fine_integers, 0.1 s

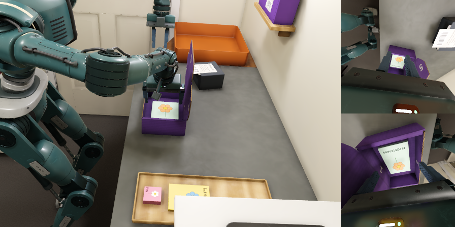R 457 -69 112, 5 33 -94, -100 7 -2, 110. L 446 200 194, -2 -26 -97, 100 -7 0, 36. Base. Camera 399 -955 738, 8 79 -61, 100 -5 7
45733,-6932,11162,-19547,20907,3067,11000,44559,19969,19372,21580,20154,-2822,3626,0,0,0

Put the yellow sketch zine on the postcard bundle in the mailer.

45125,-10406,12056,-19190,21401,3057,11000,44567,19962,19372,21581,20156,-2810,3626,-1,2,0
